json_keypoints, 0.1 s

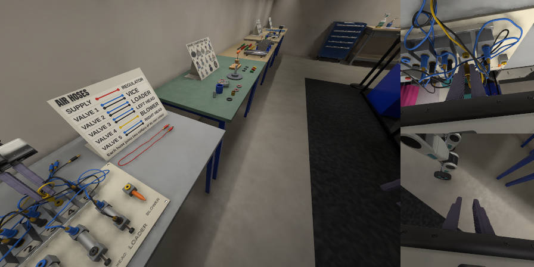R 270 -461 196, 0 34 -94, 100 0 0, 27. L 315 446 114, -36 -61 -70, 87 -50 -1, 12. Base. Head -1 44. Camera 152 -1 511, 72 -1 -69, -1 -100 0
{"right": {"points": [269.9, -502.0, 308.5, 246.8, -461.3, 195.6, 293.6, -461.3, 195.7]}, "left": {"points": [358.2, 519.6, 198.3, 329.4, 437.9, 113.7, 301.3, 454.0, 114.0]}, "base": [0.0, 0.0, 0.000], "head": [-0.015, 0.763]}

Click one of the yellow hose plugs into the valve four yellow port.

{"right": {"points": [269.8, -502.2, 308.3, 246.7, -461.5, 195.3, 293.4, -461.4, 195.5]}, "left": {"points": [356.7, 520.0, 193.7, 323.9, 441.1, 108.9, 306.5, 450.8, 108.9]}, "base": [0.1, -0.1, 0.000]}
